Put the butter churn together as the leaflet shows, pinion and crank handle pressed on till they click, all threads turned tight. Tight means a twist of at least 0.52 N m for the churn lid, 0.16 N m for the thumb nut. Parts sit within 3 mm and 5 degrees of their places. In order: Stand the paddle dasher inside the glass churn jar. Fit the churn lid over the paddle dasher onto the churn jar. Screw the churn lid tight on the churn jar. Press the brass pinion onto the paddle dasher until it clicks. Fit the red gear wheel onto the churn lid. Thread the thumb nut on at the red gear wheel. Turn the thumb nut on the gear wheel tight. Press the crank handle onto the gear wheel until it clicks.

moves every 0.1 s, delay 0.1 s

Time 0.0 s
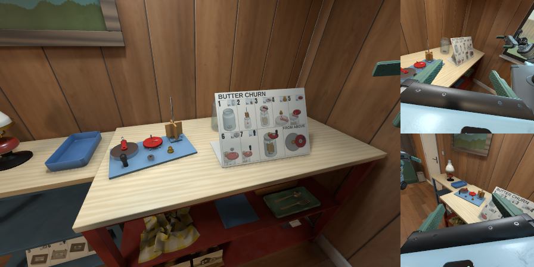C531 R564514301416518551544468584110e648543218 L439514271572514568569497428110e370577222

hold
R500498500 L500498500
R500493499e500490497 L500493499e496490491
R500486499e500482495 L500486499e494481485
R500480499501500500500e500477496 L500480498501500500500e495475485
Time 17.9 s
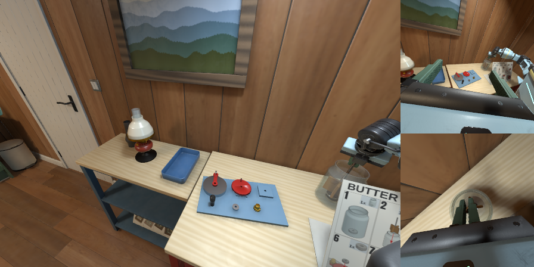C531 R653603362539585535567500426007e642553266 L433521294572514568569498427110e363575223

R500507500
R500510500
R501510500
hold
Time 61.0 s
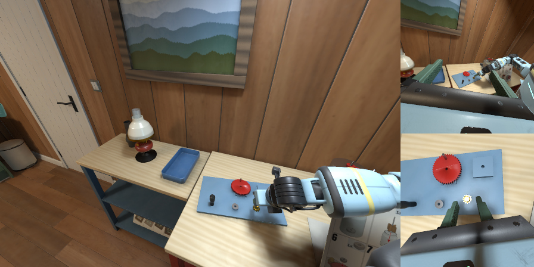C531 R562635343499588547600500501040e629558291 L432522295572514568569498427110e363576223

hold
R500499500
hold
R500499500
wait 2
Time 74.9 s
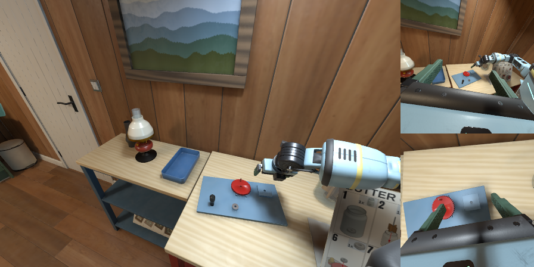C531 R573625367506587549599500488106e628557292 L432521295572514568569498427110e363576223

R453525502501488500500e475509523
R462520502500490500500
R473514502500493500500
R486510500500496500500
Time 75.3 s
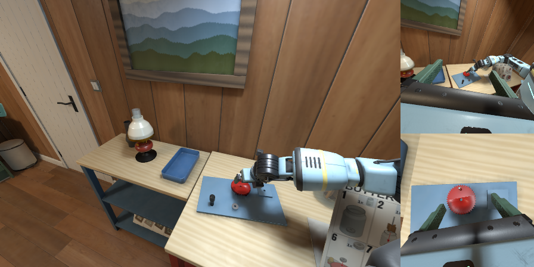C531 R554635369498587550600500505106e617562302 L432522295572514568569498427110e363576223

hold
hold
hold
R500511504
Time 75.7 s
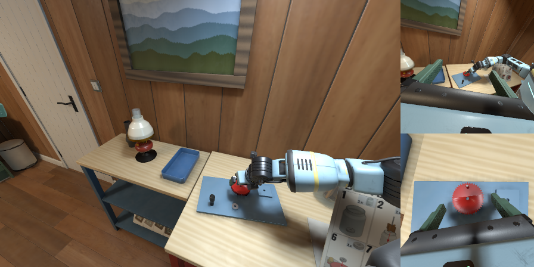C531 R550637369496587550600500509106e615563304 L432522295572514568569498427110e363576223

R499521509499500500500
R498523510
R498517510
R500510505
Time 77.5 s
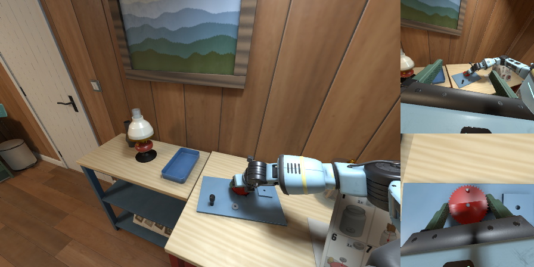C531 R550647373496587549600500509087e611568306 L432522295572514568569498427110e363576223

R510475498500505500500e509486497
R520472497500511500500
R529477494500516500500
R534479494500518500500
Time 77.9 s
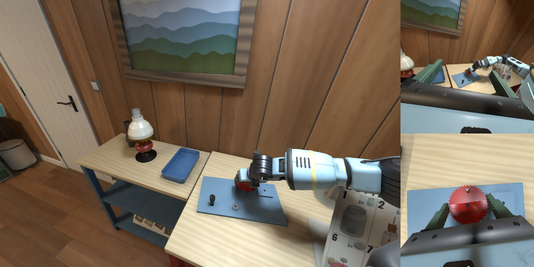C531 R556638371502587549600500497087e614563304 L432522295572514568568498427110e363576223

R535480494500519500500
R534480493500519500500
R534480493500519500500
R535480493500518500500
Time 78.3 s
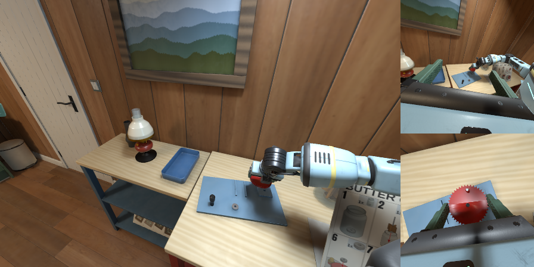C531 R569630369513587547596500473087e621560299 L432522295572514568568498427110e363576223

R535480493500518499500
R535480492500519499500
R534480492500519500500
R534479492500519500500e509490489
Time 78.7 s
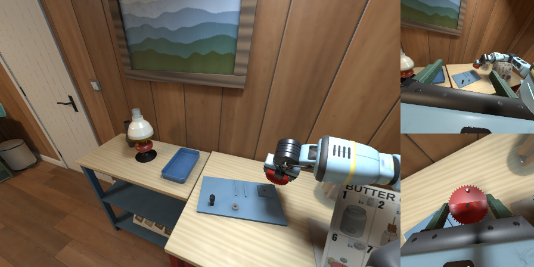C531 R587620365528587541583500444087e627557293 L432522295572514568568498427110e363576223

R533480492500518500500
R533480492500518500500
R534481492500519500500
R534480492500519499500
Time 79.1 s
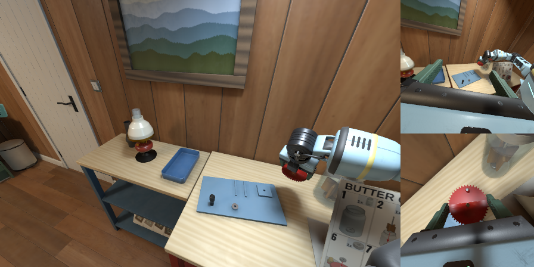C531 R601612362538587531564500423087e631554288 L432522295572514568568498427110e363576223

R533480492500518499500
R533479491500518500500
R533479491500518500500
R533480491500519500500
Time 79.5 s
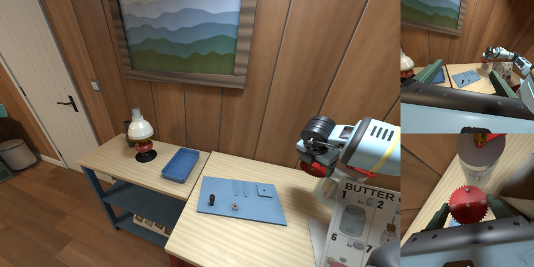C531 R616603359545587520541500409087e634552284 L432522295572514568568498427110e363576223

R533480492500519500500
R533481492500518499500
R532482491500518499500
R533486490500519500500
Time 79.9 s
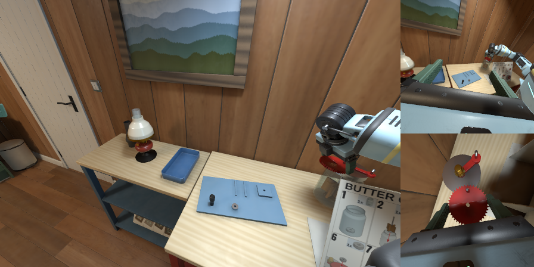C531 R630595355550587506514500401087e635551282 L432522295572514568568498427110e363576223

R533491491500518500500
R528496493500514499500
R520499495500510499500
R510500497500506500500
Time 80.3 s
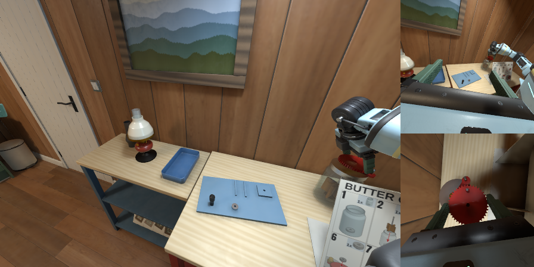C531 R643592351550586494489500401087e636551280 L432522295572514568569498427110e363576223

hold
R500499500
hold
R502500500
R512501499500499500500
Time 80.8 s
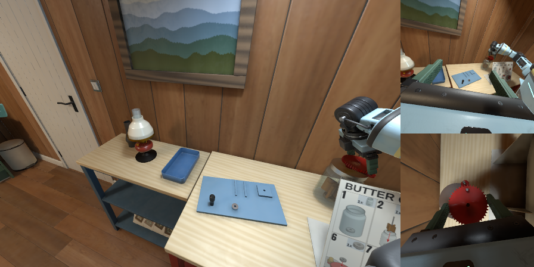C531 R645592351549587493486500401087e636551280 L432522295572514568569498427110e363576223

R522502497
R528502496500499500500
R528502496
R523501497500499500500
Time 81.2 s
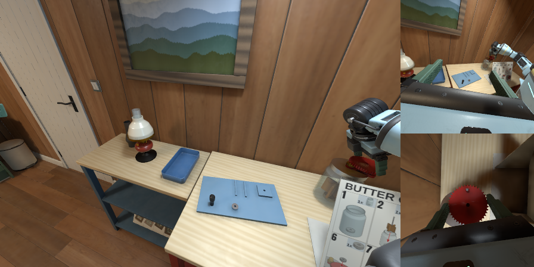C531 R653592350549587493487499401087e637551278 L432522295572514568569498427110e363576223

R516501498
R508503499
R502506500
R500507500
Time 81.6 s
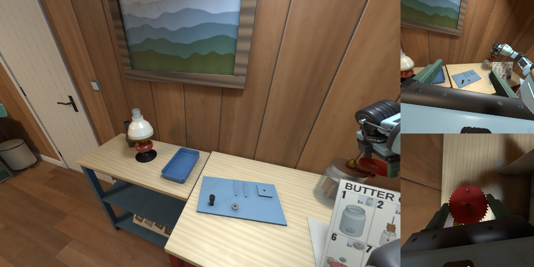C531 R660594349549587494488499401087e638551276 L432522295572514568569498427110e363576223

R499506500
R499506500
R499508500
hold
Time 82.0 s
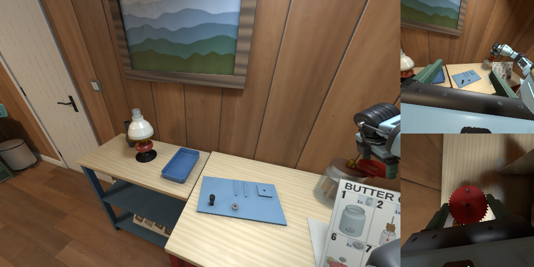C531 R661595349550586494488500401087e638552276 L432522295572514568568498427110e363576224

hold
R500502500
R500496500
R499495500
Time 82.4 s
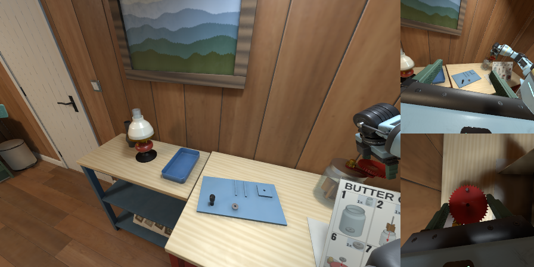C531 R661595349550586494488500401087e638552276 L432522295572514568568498427110e363576223

hold
hold
R500499500
hold
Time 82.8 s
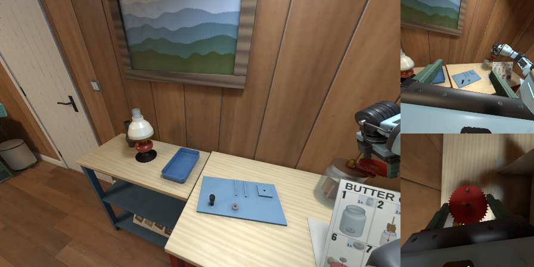C531 R660594349549587494488499401087e638551276 L432522295572514568568498427110e363576223

hold
R501500500501501500500
R501501500
R500503500
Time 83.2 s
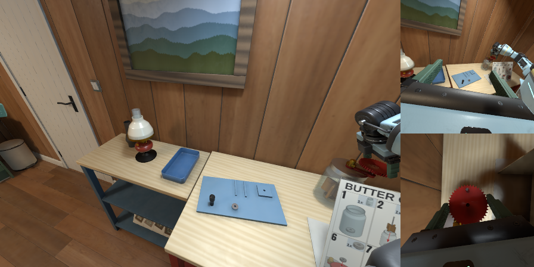C531 R661594349549587494488500401087e638551276 L432522295572514568569498427110e363576223

R500504500
R500505500
R500506499
R500508499
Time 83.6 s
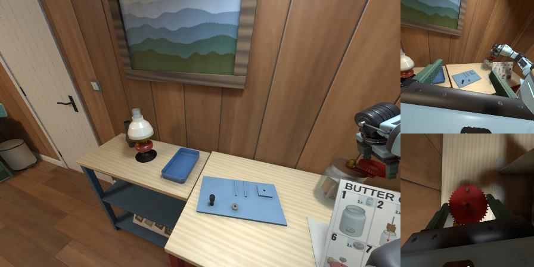C531 R661595349549587494487501401087e638552276 L432522295572514568569498427110e363576223

hold
hold
R500502500
R500496500
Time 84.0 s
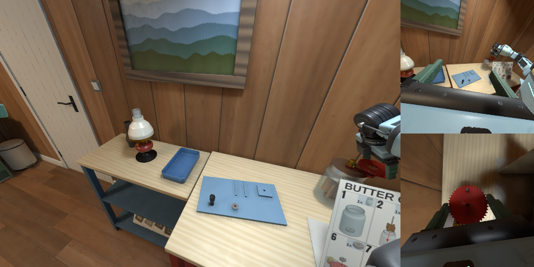C531 R661595350550586494487501401087e639552276 L432522295572514568568498427110e364576223

R500495499
R500496499
hold
hold
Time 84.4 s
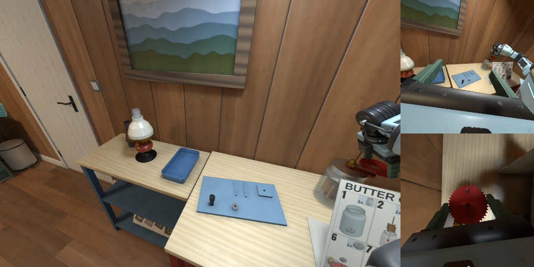C531 R661594349549587494487500401087e638552276 L432522295572514568568498427110e363576223

R499500501500500499500
R498500500500500498500
R499501500
R500503500
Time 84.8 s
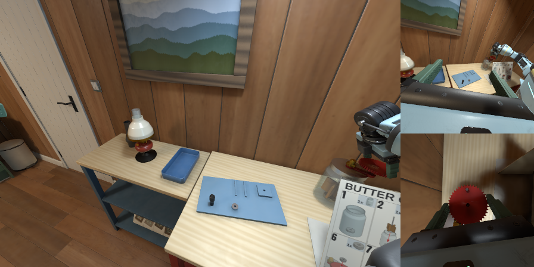C531 R660594349550586494487501401087e638552276 L432522295572514568569498427110e363576223

R500505500
R499505500
R499506500
R500508500
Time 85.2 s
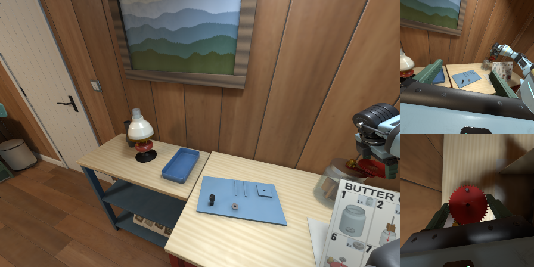C531 R660595349551586494487501401087e638552276 L432522295572514568569498427110e363576223

hold
hold
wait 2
R500502500
R500496500
